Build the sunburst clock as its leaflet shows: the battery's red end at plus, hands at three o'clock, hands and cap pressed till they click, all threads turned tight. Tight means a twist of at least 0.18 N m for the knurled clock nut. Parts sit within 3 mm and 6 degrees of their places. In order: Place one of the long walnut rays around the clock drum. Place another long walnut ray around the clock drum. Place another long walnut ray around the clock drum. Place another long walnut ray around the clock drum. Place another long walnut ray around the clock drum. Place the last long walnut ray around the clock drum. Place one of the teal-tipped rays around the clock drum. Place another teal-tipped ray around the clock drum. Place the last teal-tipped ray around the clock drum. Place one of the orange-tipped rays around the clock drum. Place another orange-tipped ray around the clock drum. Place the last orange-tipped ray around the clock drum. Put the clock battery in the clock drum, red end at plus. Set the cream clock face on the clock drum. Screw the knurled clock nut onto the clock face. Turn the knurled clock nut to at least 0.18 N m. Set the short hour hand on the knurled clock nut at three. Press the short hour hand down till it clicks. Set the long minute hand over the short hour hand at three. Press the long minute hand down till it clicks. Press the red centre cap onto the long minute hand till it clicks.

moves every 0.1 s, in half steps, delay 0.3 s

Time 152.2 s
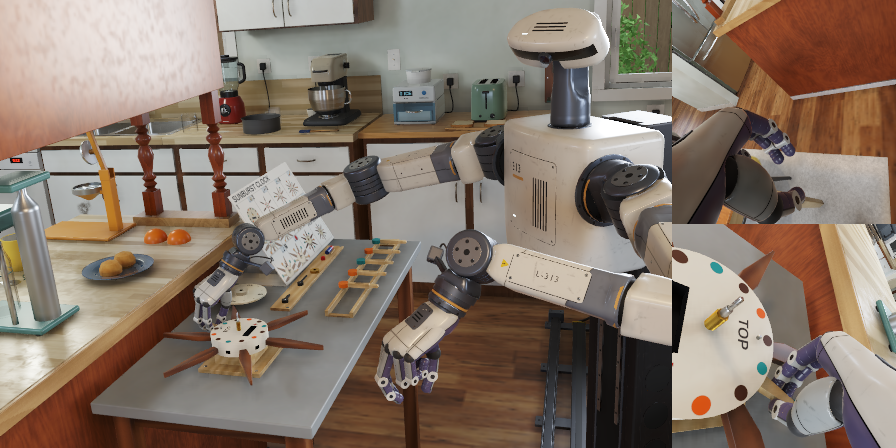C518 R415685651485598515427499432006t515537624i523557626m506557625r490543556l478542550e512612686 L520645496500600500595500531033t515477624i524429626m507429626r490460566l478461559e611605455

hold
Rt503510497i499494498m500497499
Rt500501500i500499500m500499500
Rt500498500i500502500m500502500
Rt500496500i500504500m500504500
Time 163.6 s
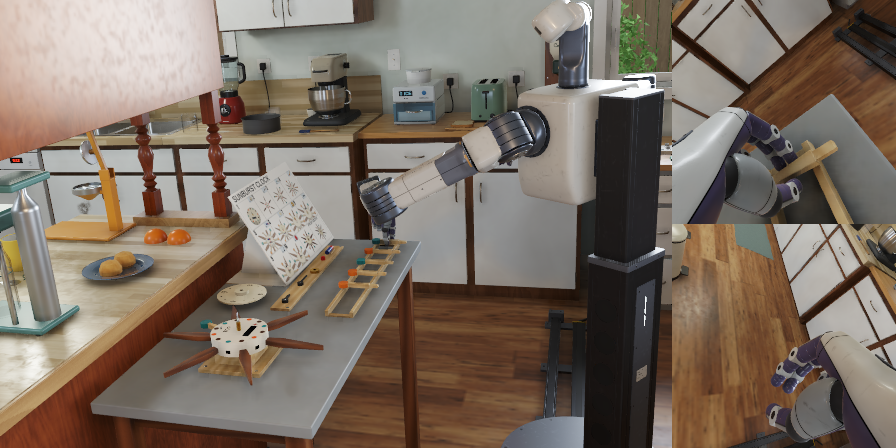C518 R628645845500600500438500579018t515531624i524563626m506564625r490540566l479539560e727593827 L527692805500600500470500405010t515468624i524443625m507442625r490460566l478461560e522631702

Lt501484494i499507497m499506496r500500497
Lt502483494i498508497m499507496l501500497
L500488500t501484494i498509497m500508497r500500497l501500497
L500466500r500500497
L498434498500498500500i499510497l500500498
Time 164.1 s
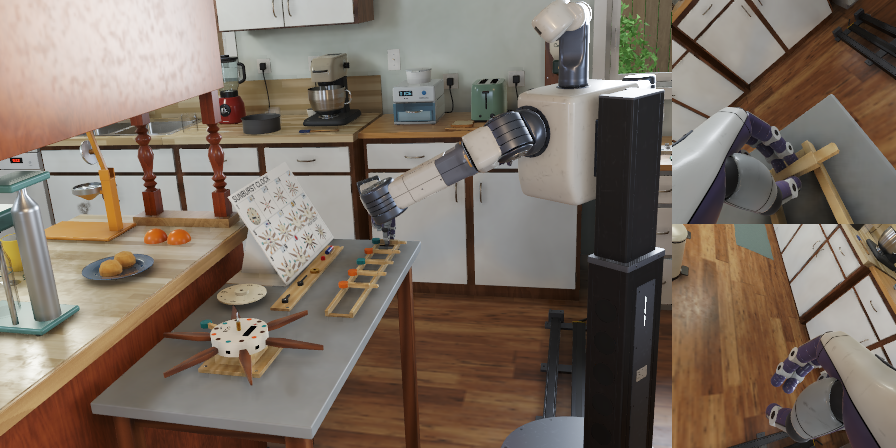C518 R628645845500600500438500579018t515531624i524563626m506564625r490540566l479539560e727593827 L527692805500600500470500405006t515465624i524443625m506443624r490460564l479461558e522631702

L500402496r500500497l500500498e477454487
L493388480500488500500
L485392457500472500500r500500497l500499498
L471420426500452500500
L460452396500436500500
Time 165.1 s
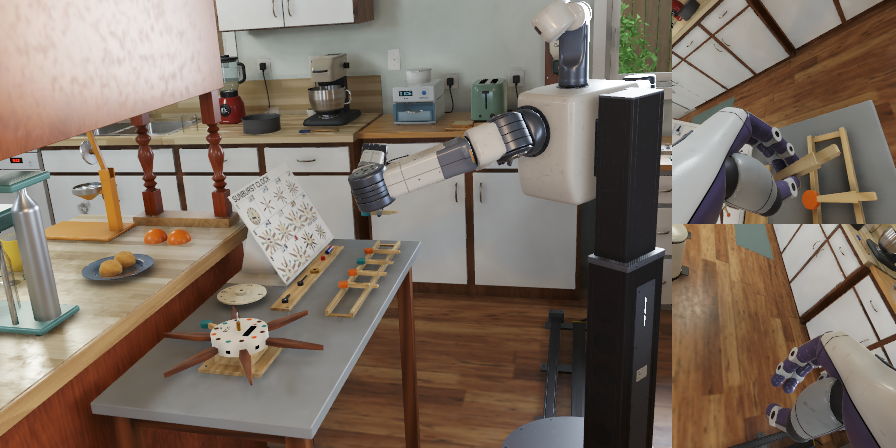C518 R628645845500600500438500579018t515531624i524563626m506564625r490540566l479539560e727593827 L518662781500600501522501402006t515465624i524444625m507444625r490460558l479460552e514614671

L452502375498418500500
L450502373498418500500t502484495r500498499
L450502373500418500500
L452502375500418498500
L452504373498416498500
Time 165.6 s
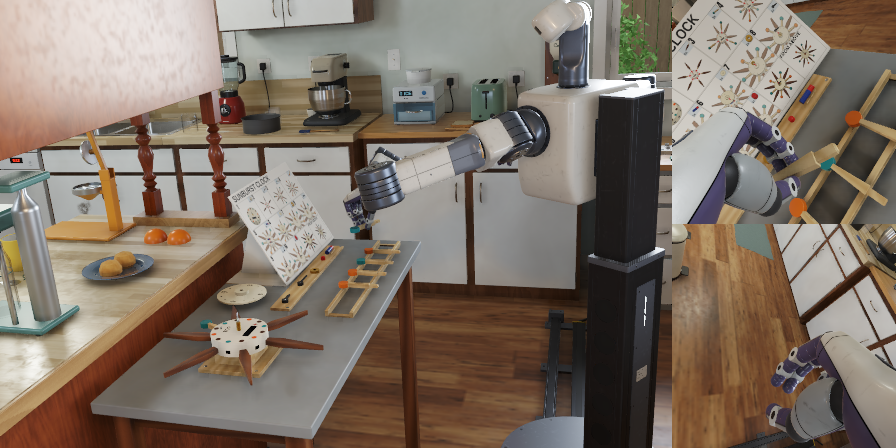C518 R628645845500600500438500579018t515531624i524563626m506564625r490540566l479539560e727593827 L504662745500600501585501447006t515465624i524444625m507444625r490458556l478458551e520604648

L452504375498418498500
L450504371498418498500
L450502373498418498500
L450502373498418498500
L450502373498416498500
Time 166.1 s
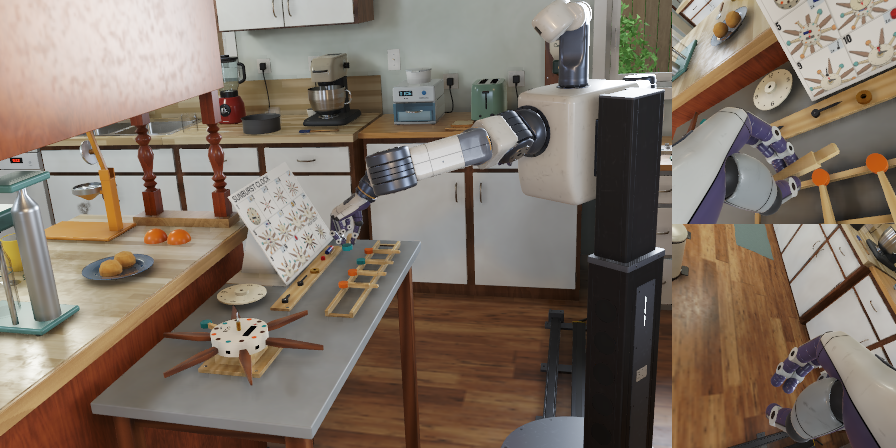C518 R628645845500600500438500579018t515531624i524563626m506564625r490540566l479539560e727593827 L494662716500600501600500510006t515465624i524444625m507444625r490457556l478458551e526592636

L452502373498418498500e517484479
L452502373498418498500e515488483
L450502375500418500500
L452502373498418500500
L452500373498418500500
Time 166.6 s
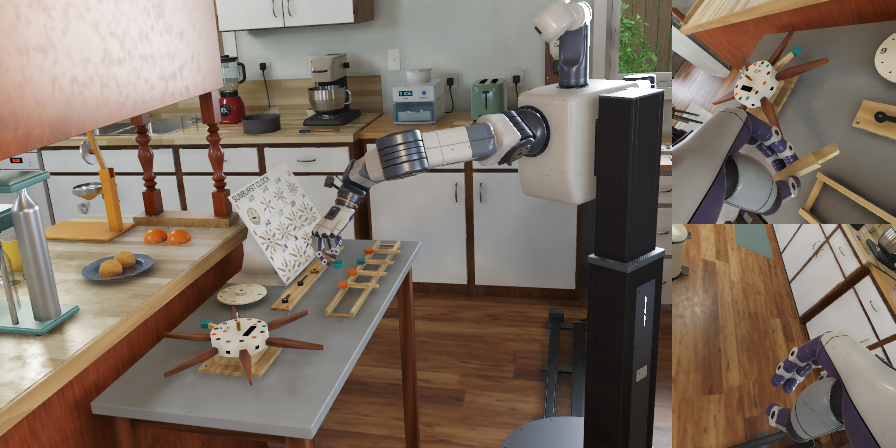C518 R628645845500600500438500579018t515531624i524563626m506564625r490540566l479539560e727593827 L482663683500600501568499574006t515465624i524444625m507444625r490457556l478458551e531585630

L452512377500422498500
L455534387500426498500
L464562410500440500500
L476588441498462500500
L488594467498480500500
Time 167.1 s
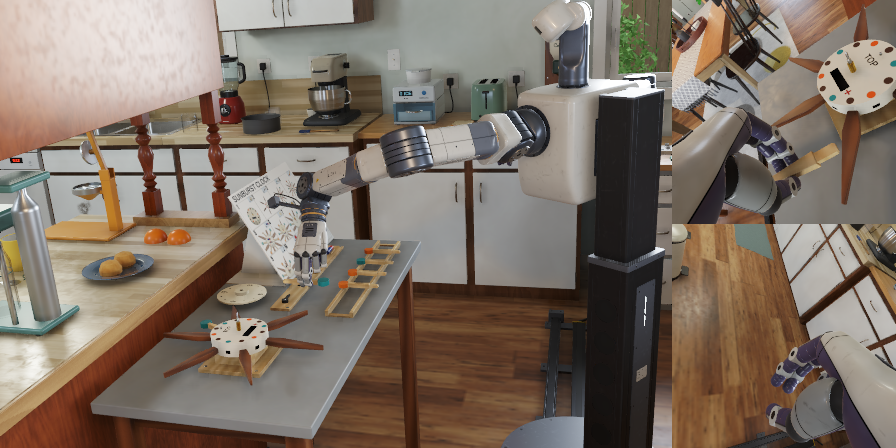C518 R628645845499600500438500579018t515531624i524563626m506564625r490540566l479539560e727593827 L469666648501600501496499600006t515465624i524444625m507444625r490457556l478458551e530586630

L497576488
L500546498
L502520502
hold
hold
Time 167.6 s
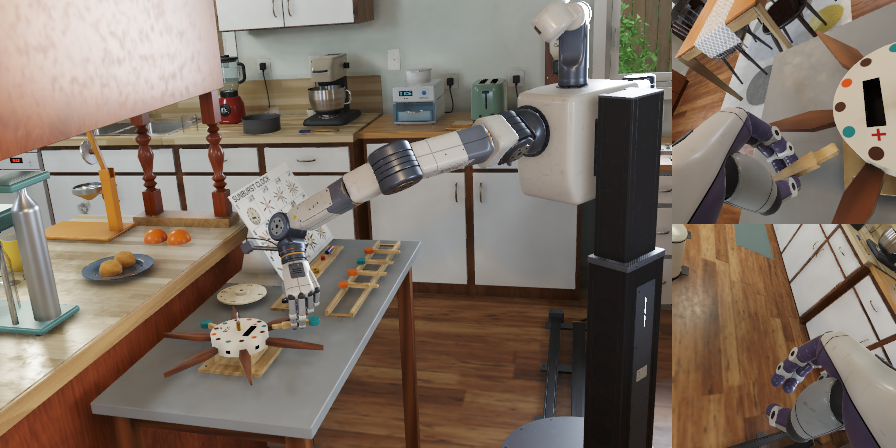C518 R628645845500600500438500579018t515531624i524563626m506564625r490540566l479539560e727593827 L465684640501600501477499597006t515465624i524444625m507444625r490457556l478458551e525595636

hold
L498498500500498500500
L494496498498494500500
L492496496498490498500
L490498497500492498500
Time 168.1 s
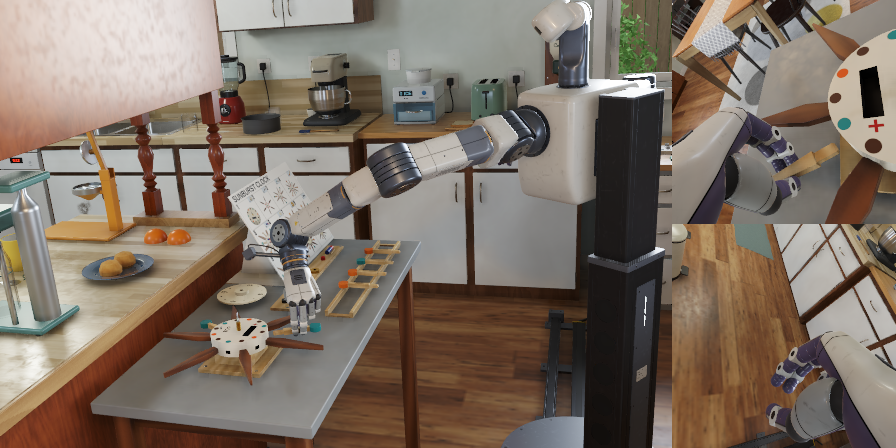C518 R628645845500600500438500579018t515531624i524563626m506564625r490540566l479539560e727593827 L465685640500600501477499597006t515465624i524444625m507444625r490457556l478458551e525595637

L490500499t503484494i498509497
L490500499
L490500497
L490500497
L488500499
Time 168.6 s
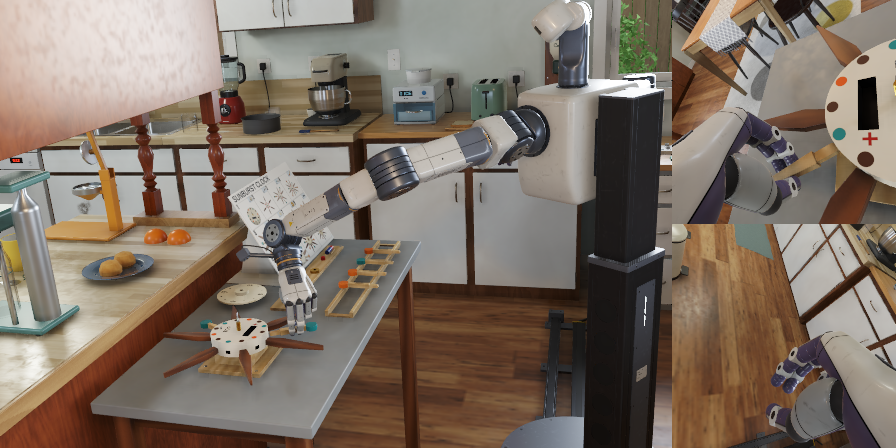C518 R628645845500600500438500579018t515531624i524563626m506564625r490540566l479539560e727593827 L463685639501600500472500596006t516465624i524444625m507444625r490457556l478458551e524598639

L488500499
L488500497
L490500497
L490500497
L488500497
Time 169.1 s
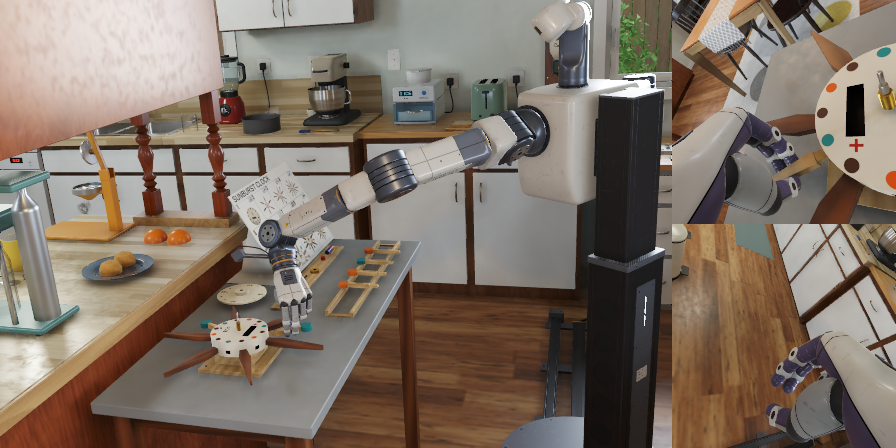C518 R628645845500600500438500579018t515531624i524563626m506564625r490540566l479539560e727593827 L460685638501600500472500596006t516465624i524444625m507444625r490457556l478458551e523600641

L488500497
L488500497
L490500499
hold
hold
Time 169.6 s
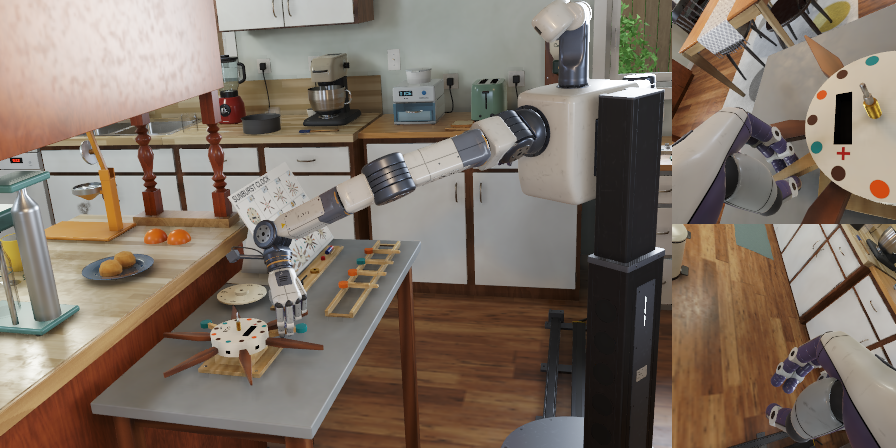C518 R628645845500600500438500579018t515531624i524563626m506564625r490540566l479539560e727593827 L457685637501600500472500596006t516465624i524444625m507444625r490457556l478458551e522602643

L498500498
hold
hold
L500500500
hold
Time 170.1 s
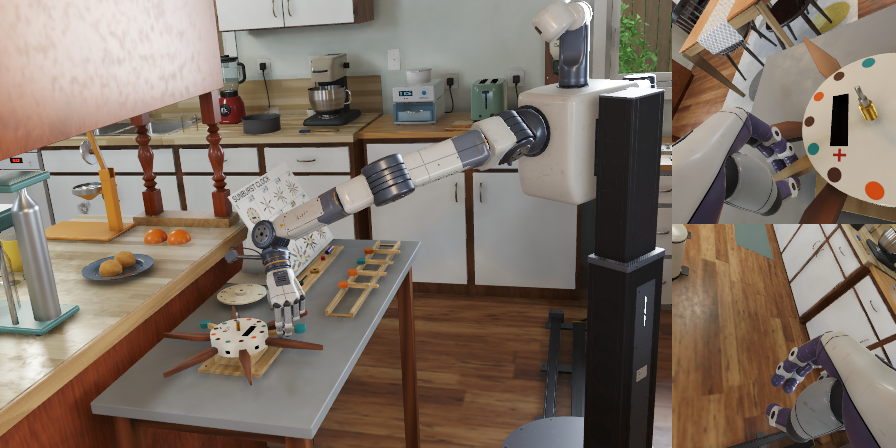C518 R628645845500600500438500579018t515531624i524563626m506564625r490540566l479539560e727593827 L457685638501600500472500596006t515465624i524444625m507444625r490457556l478458551e522602643

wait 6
Lt502489496i498507497m499505497
Lt501497499i499502499m500502499
Lt500501500i500499500m500499500
Lt500503500i501496500m500496500
Lt500503500i501496500m500496500
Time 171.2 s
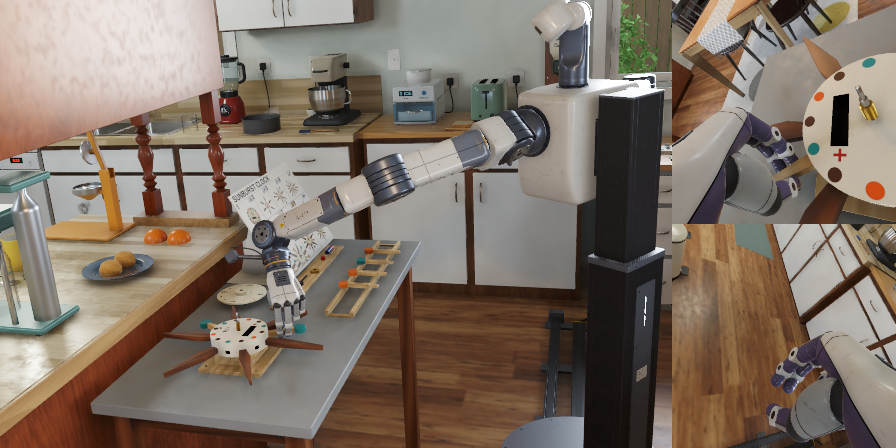C518 R628645845500600500438500579018t515531624i524563626m506564625r490540566l479539560e727593827 L457685637501600500472500596007t516466624i523444625m507444625r490457556l478458551e522602643

hold
Lt500501500i500496500m500496500r500501502l500501502
Lr500502506l500501503
L500496500r500501505l501503504
L500476498r500501503l501501505
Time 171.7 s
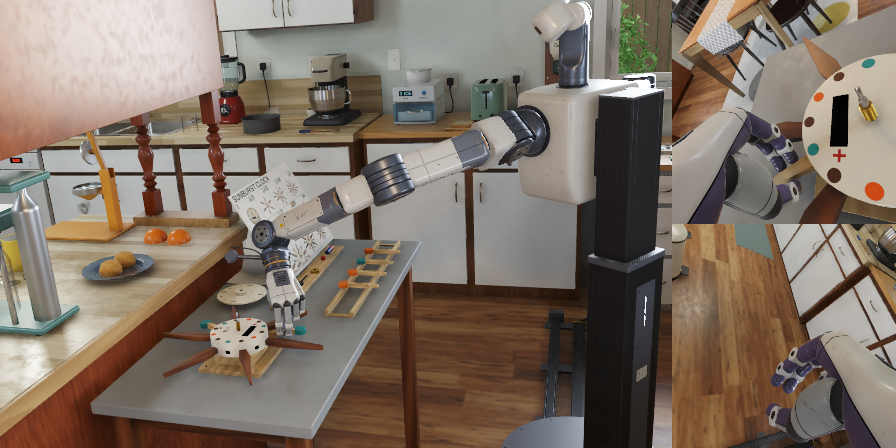C518 R628645845500600500438500579018t515531624i524563626m506564625r490540566l479539560e727593827 L457685637501600500472500596015t515469624i524439625m507439625r490457556l478459551e522602643

L498450500500502500500r500500502l500500503
L503420510500510500500r500500502l500500503
L512406525500522500500r500500502
L527416550500544500500r500500502
L537440576500566500500r500500502l500500502
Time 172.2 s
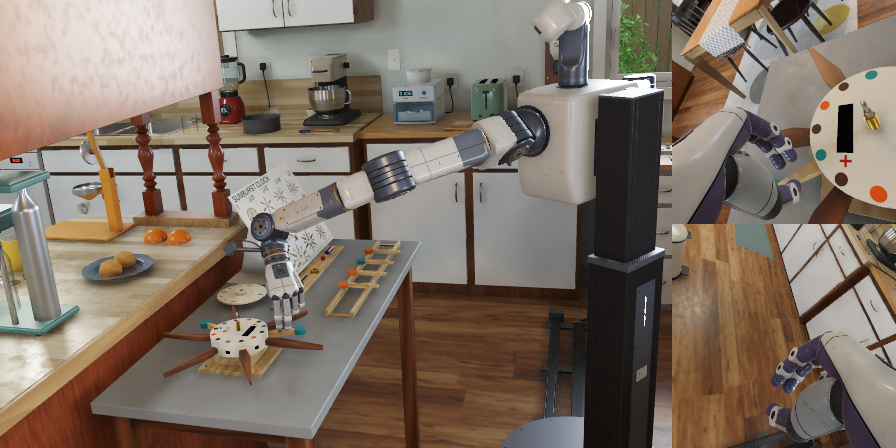C518 R628645845500600500438500579018t515531624i524563626m506564625r490540566l479539560e727593827 L457676638501600500475500597018t515469624i524437625m507437625r490459562l478460557e523598640

L544470592500578500500
L546490597500582500500r500500502
L546500597500584498500r500501501
L546502595500582498500
L548502597502582500500
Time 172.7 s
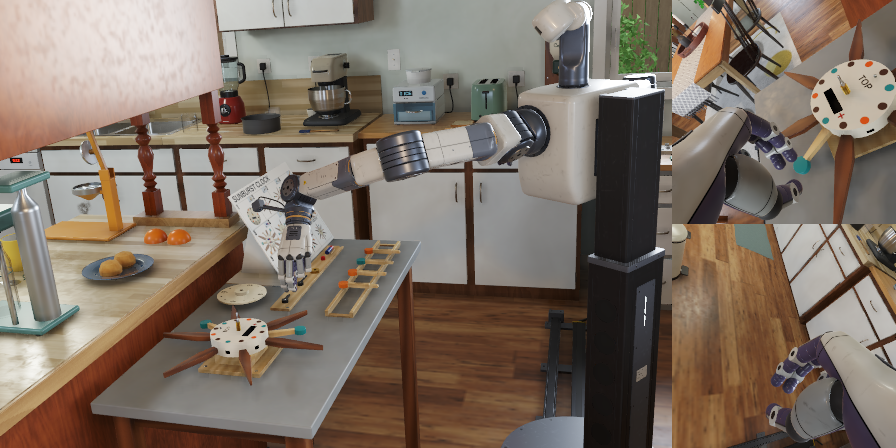C518 R628645845500600500438500579018t515531624i524563626m506564625r490540566l479539560e727593827 L466662657500600499530501595018t515469624i524437625m507437625r490459565l478461560e531585630

L546500595502582500500
L546500595502582500500
L546500595502582498500e506498496
L546502595502582498500
L544502596502582500500
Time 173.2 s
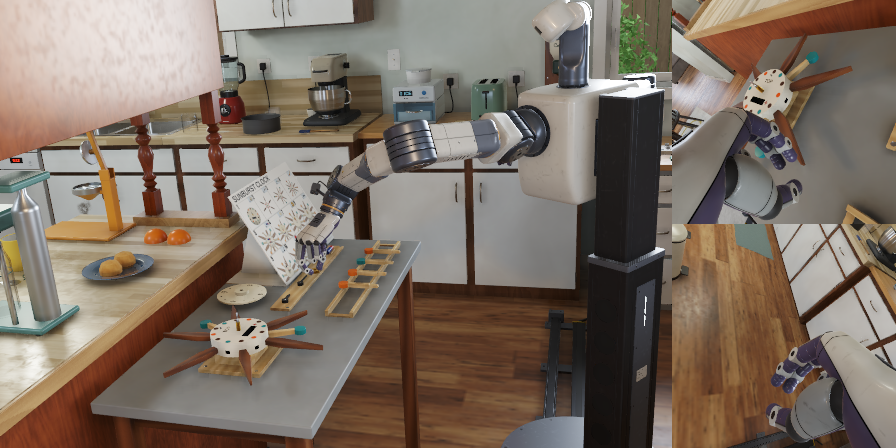C518 R628645845500600500438500579018t515531624i524563626m506564625r490540566l479539560e727593827 L477662682500600498586501551018t515469624i524437625m507437625r490460566l478461560e534580627

L546502595500582500500
L546500597500584500500
L544500596502584498500
L544502594502582498500
L544500594502582498500
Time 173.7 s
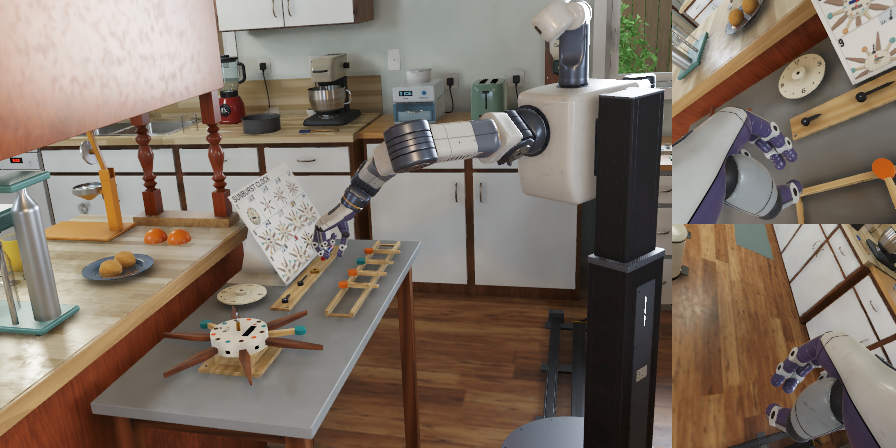C518 R628645845500600500438500579018t515531624i524563626m506564625r490540566l479539560e727592827 L489663706499600498598500479018t515469624i524437625m507437625r490460566l478461560e533581627

L546502597502582498500
L544500597502582500500
L542502596502582500500
L544500596502584498500
L544504596500582498500
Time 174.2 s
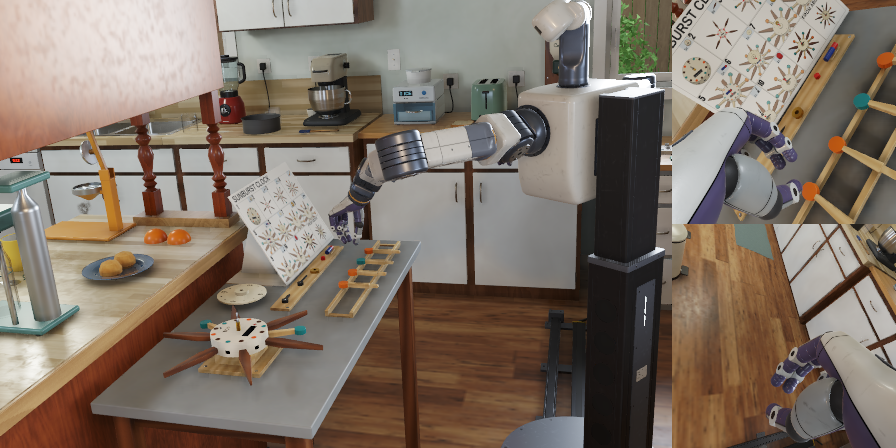C518 R628645845500600500438500579018t515531624i524563626m506564625r490540566l479539560e727592827 L501663731499600499559499419018t515469624i524437625m507437625r490460566l478461560e528589633

L544518596500582500500
L542538590500578500500
L532568570500562500500e479566581
L523586545500540500500
L511580521502520500500
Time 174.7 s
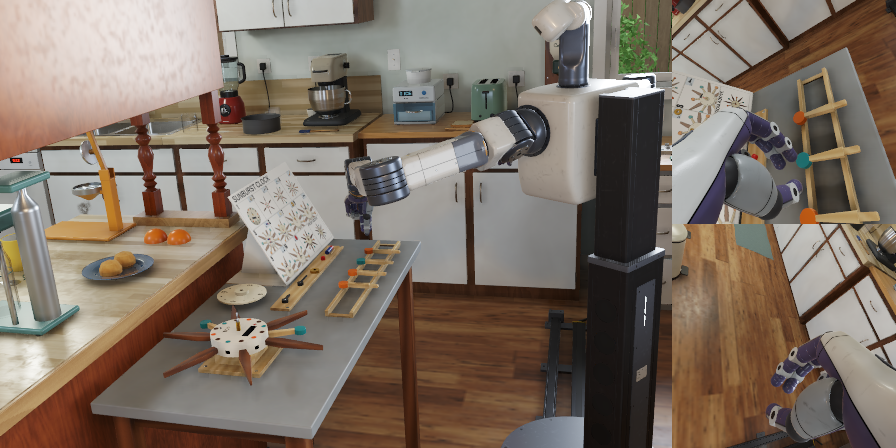C518 R628645845500600500438500579018t515531624i524563626m506564625r490540566l479539560e727592827 L512666755500600499490499400018t515469624i524437625m507437625r490460566l478461560e519608652

L504558506502508500500
L500530498
hold
hold
hold
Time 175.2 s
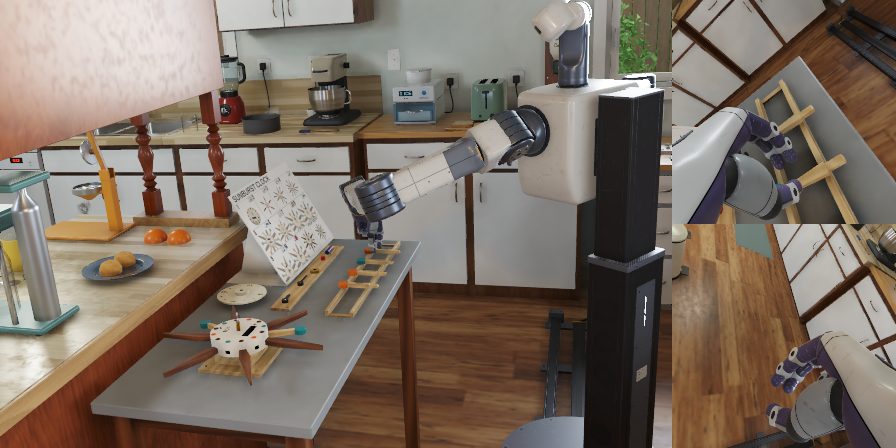C518 R628645845500600500438500579018t515531624i524563626m506564625r490540566l479539560e727592827 L515683761500600500471500404018t515469624i524437625m507437625r490460566l478461560e518617661

hold
L496512500t500504501i499496501m500496501
L494524502
L494534502500502500500i500497500
L494536502500502500500t500501500
L498534500
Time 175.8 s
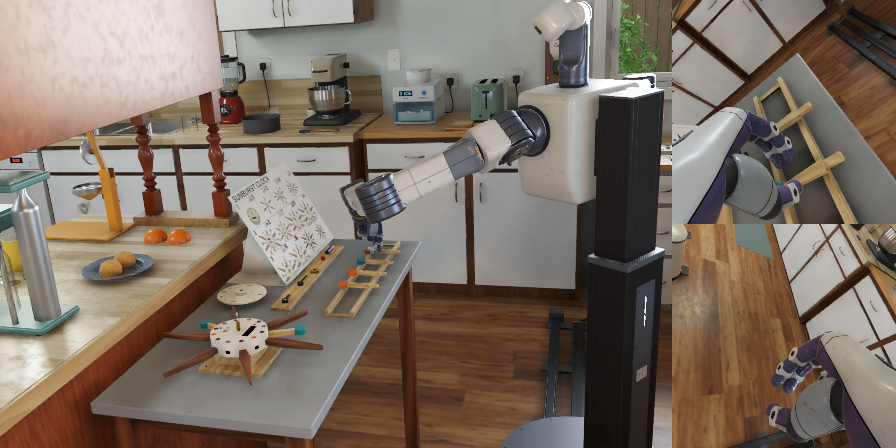C518 R628645845500600500438500579018t515531624i524563626m506564625r490540566l479539560e727592827 L514685762500600500471500404023t515472625i524434626m507434625r490460566l478461560e518618661

L500526500
L500514500
hold
hold
hold
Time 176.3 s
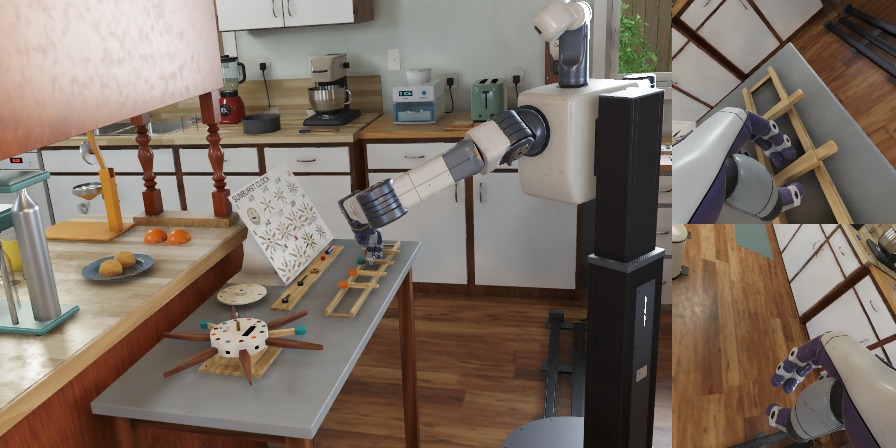C518 R628645845500600500438500579018t515531624i524563626m506564625r490540566l479539560e727592827 L513693762500600500470500405025t515473625i524433625m507433626r490460566l478461560e519621663

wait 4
Lt500494500i500504501m500506500
hold
Li500505500m500506500
Lt500495500i500507500m500506500
Lt500495500i500507500m500505500
Li500505500
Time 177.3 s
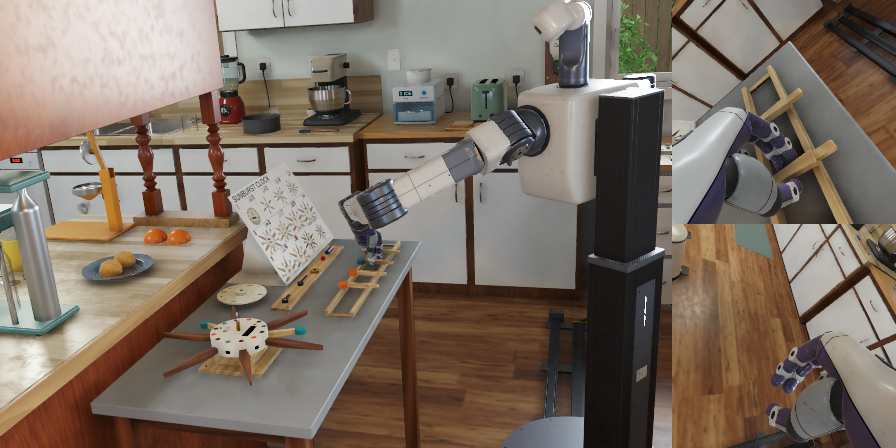C518 R628645845500600500438500579018t515531624i524563626m506564625r490540566l479539560e727592827 L513692762500600500470500405015t515468625i524437626m507439626r490460566l478461560e519621663

Lt500495498i499503498m499503498l501500499
Lt501488496i498505497m499506497r500500497l501500497
L500492500t501486495i498506497
L500474500t502485495i499507498m500507497r500500497
L500446500t502483494i499508497m500508496r500500497l501500497
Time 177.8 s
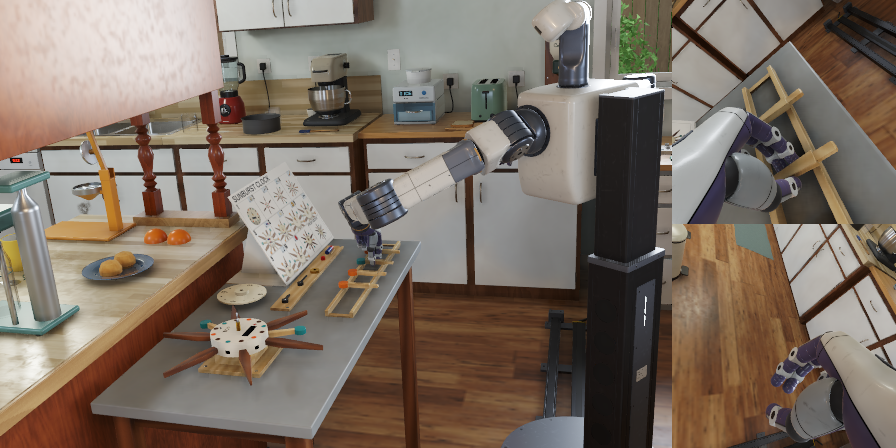C518 R628645845500600500438500579018t515531624i524563626m506564625r490540566l479539560e727592827 L513692762500600500470500405007t515465624i524442625m506443625r490460565l479461559e519621663

L500420500i499509497
L500400502t502482494i498510497m499509496r500500497
L500398500t502482493i498509497r500500497l500500498
L500410500
L500434500r500499497l500500498e494474496
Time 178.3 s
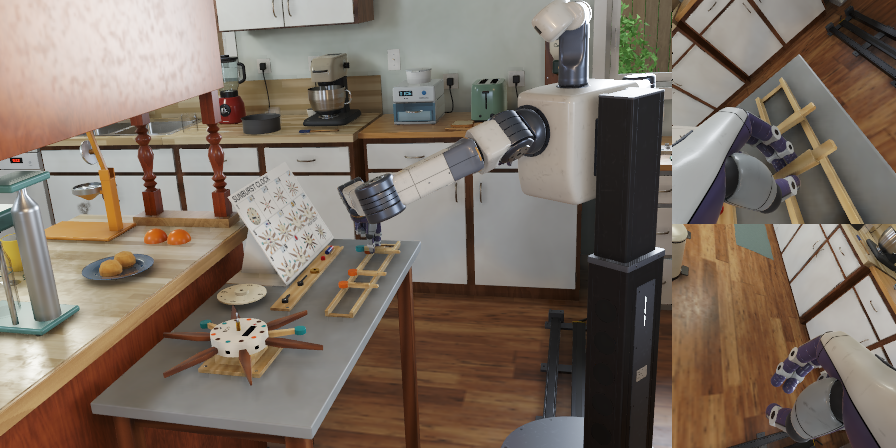C518 R628645845500600500438500579018t515531624i524563626m506564625r490540566l479539560e727592827 L513675762500600500470500404006t515464624i524442626m507443625r491460560l479461555e518615660

L500462500
L500484500
Lr499499499l500499499
hold
hold
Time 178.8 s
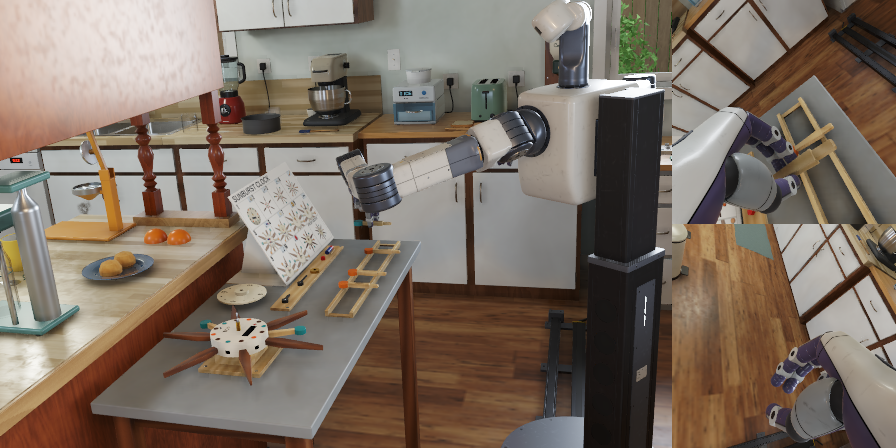C518 R628645845500600500438500579018t515531624i524563626m506564625r490540566l479539560e727593827 L513662762500600500470500405006t515464624i524442626m507443625r491459557l479461552e516610659

Lr500498499l500499499 B499502500
B495508500
B489516500
B482525500
B476534500
B471541499
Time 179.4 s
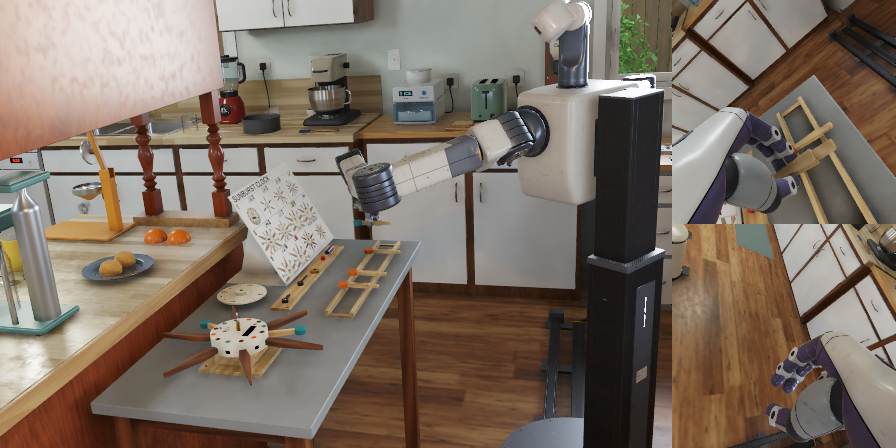C518 R626646841500600500438500579018t515531624i524563626m506564625r490540566l479539560e726593824 L512663758500600499470499405006t515464624i524442626m507443625r490457556l478459551e515610656

B467546499
B464550500
B462554500
B461556499
B459557499
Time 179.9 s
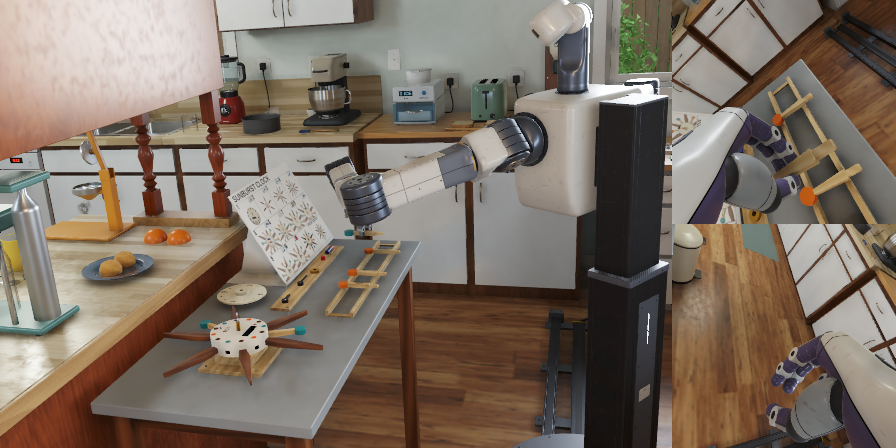C518 R619645816500600500438500579018t515531624i524563626m506564625r490540566l479539560e718593798 L505662733500600500470500405006t515464624i524442626m507443625r490457556l478459551e507610630

B460555500
B461554500
B464551500
B468545499
B472539499
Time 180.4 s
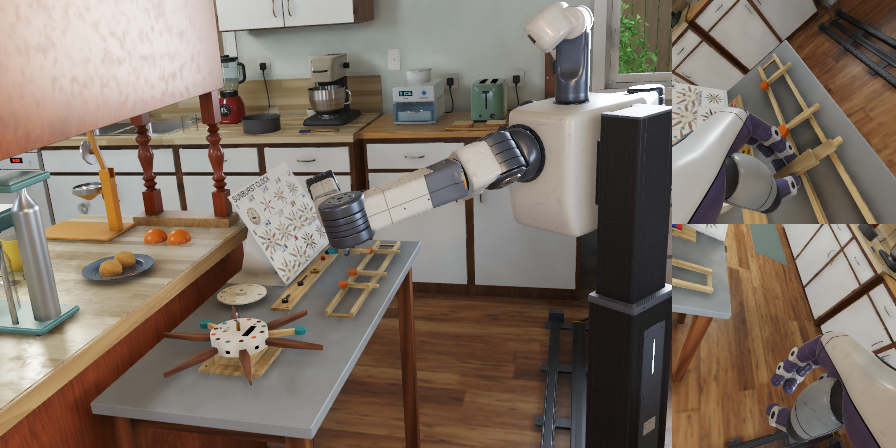C518 R608645778500600500439500579018t515531624i524563626m506564625r490540566l479539560e708593763 L493662695500600500470500405006t515464624i524442626m507443625r490457556l478459551e497610596

B477533500
B482525500
B488516500
B495507500
hold
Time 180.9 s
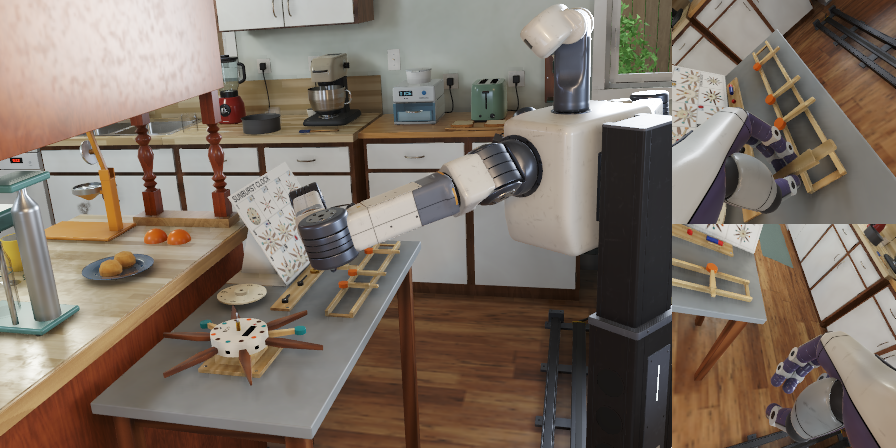C518 R602645758500600500439500579018t515531624i524563626m506564625r490540566l479539560e701593740 L487662675500600500470500405006t515464624i524442626m507443625r490457556l478459551e490610573

hold
L487500489500490500500 B500501500
L470500464500478500500
L446500435500464500500
L431498420500452500500
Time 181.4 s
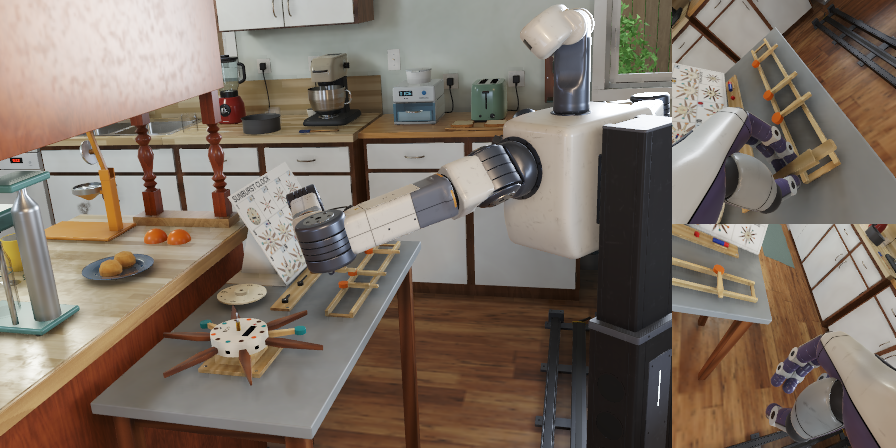C518 R601646757500600500439500579018t515531624i524563626m506564625r490540566l479539560e700593738 L486662673500600500472500404006t515464624i524442626m507443625r490457556l478459551e489610570

L421498413500444500500
L414498409500440500500
L414500405500440500500
L412500401500440500500
L412500401500440500500
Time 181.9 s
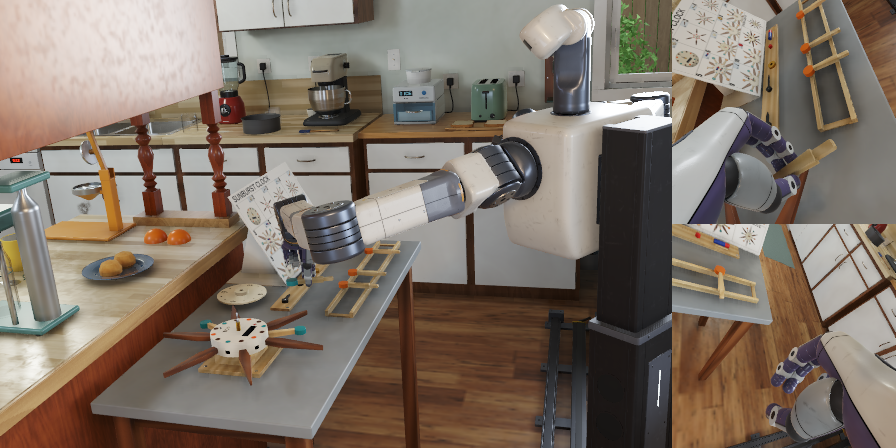C518 R601645756499600500439500579018t515531624i524563626m506564625r490540566l479539560e700593737 L466662650500600500519500402006t515464624i524442626m507443625r490457556l478459551e495598553

L414500407500440502500
L414500407500440502500
L412500405498438500500
L414500405498440500500
L414506405500440500500t501483494l500499500
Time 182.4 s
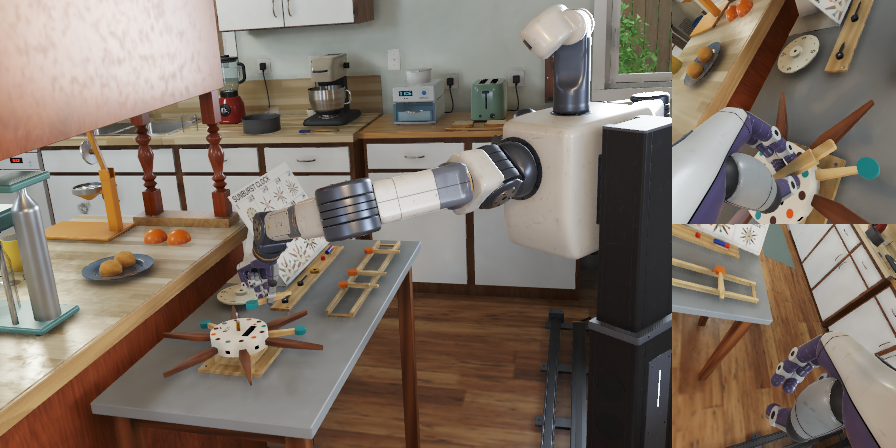C518 R601645756500600500439500579018t515531624i524563626m506564625r490540566l479539560e700593737 L446662628500600501563500422006t515464624i524442626m507443625r490457556l478459551e502586543

L423528413500446500500
L431552424500452500500
L453580451498468502500
L474596472498480502500
L491586491
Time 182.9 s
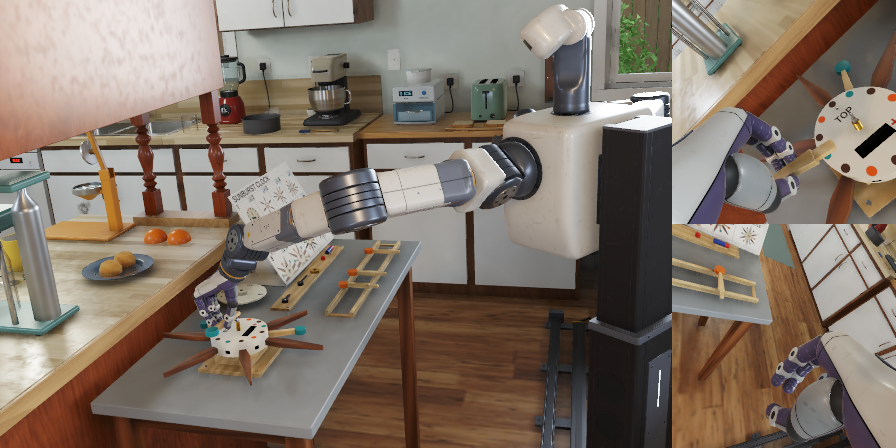C518 R601645756500600500439500579018t515531624i524563626m506564625r490540566l479539560e700593737 L424669603501600501594500465006t515464624i524442626m507443625r490457556l478458551e502585542

L498560498
L500532500
hold
hold
hold
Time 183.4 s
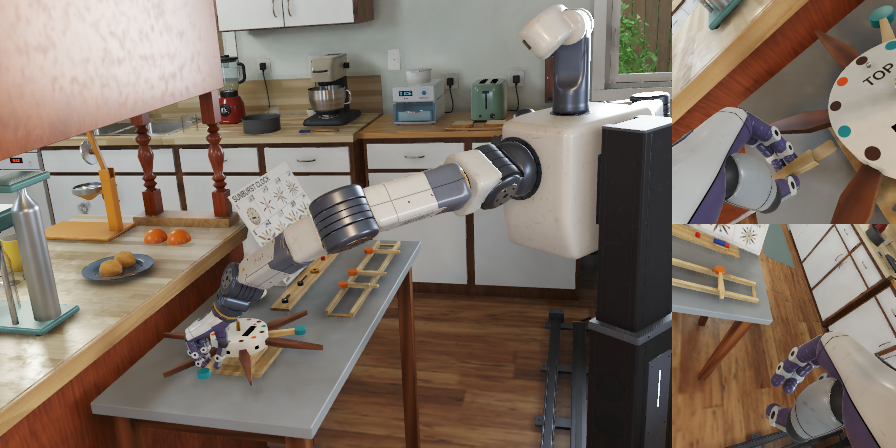C518 R601645756500600500439500579018t515531624i524563626m506564625r490540566l479539560e700593737 L422685601500600500595500470006t515464624i524442626m507443625r490457556l478458551e498593547

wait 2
L502500502500498502500
L504498504498496502500
L506500506
L504500508
L505500510
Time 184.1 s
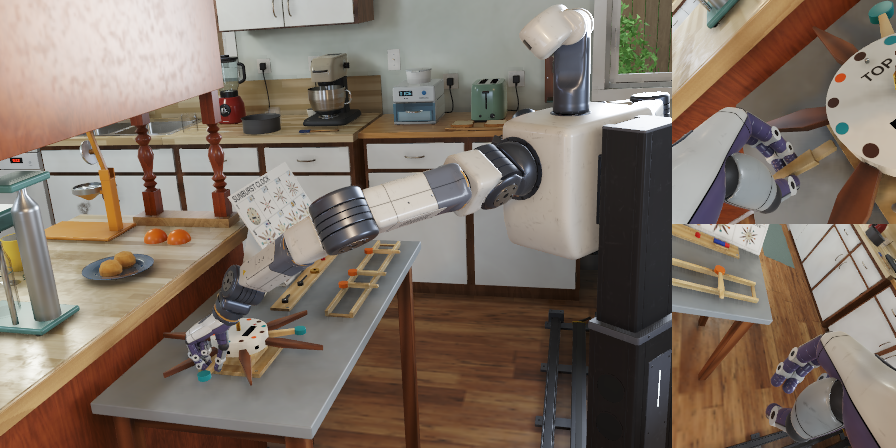C518 R601645756500600500439500579018t515531624i524563626m506564625r490540566l479539560e700593737 L422685601499600500596501471006t515464624i524442626m507443625r490457556l478458551e498593546

L503500512
L503500512
L505500512
L505500512
L505502512
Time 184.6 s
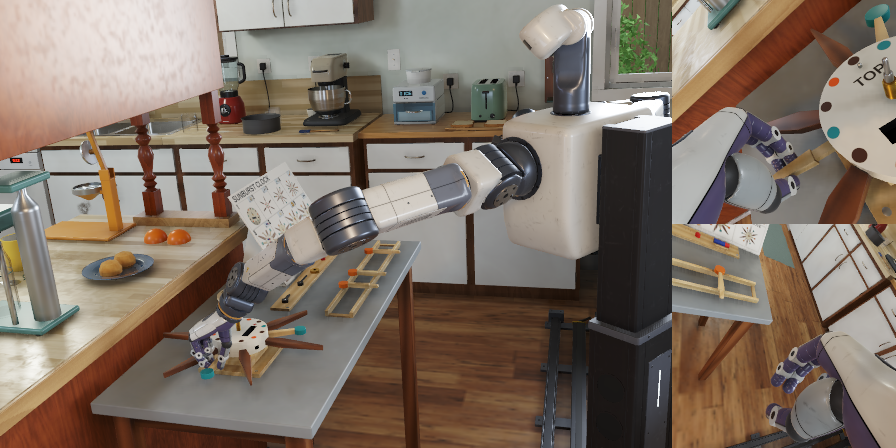C518 R601645756500600500439500579018t515531624i524563626m506564625r490540566l479539560e700593737 L423685603499600499596501472006t515464624i524442626m507443625r490457556l478458551e498594547

L503502510
L503500510
L503500510
L503500512500502500500
L503500512
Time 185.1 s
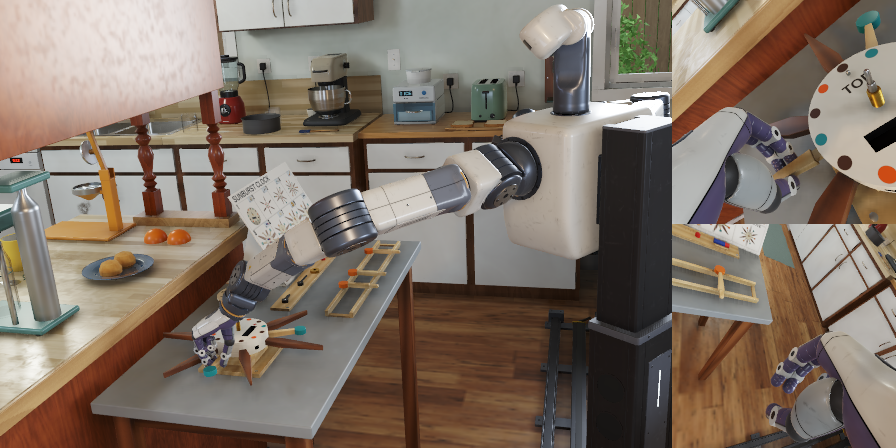C518 R601645756500600500439500579018t515531624i524563626m506564625r490540566l479539560e700593737 L424685606499600499596501472006t515464624i524442626m507443625r490457556l478458551e498595548

L503500512
hold
L502498504
hold
hold
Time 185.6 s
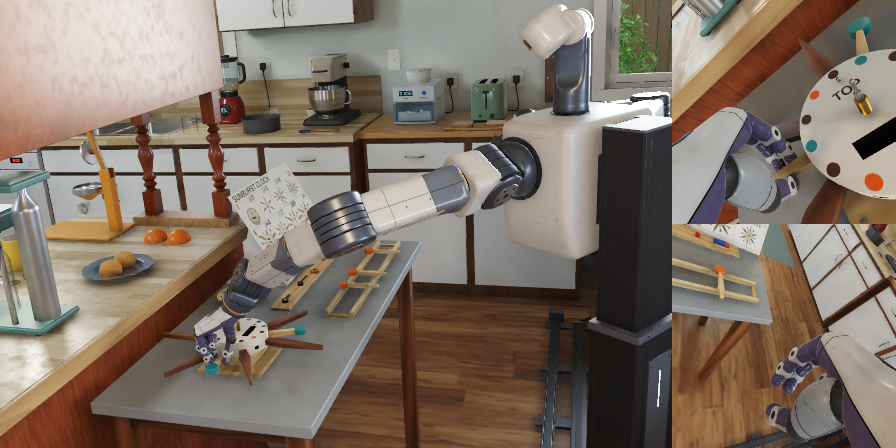C518 R601645756500600500439500579018t515531624i524563626m506564625r490540566l479539560e700593737 L425685608499600499596501471006t514464624i524442625m506443625r490457556l478458551e497596548

hold
Lt501491497i499505498m500505498
Lt501500500i500500501m500501500
Lt500502500i500498500m500498500
Lt500504500i500496500m500496500
Lt500504499i500495499m500495499
Lt500503500m500496500
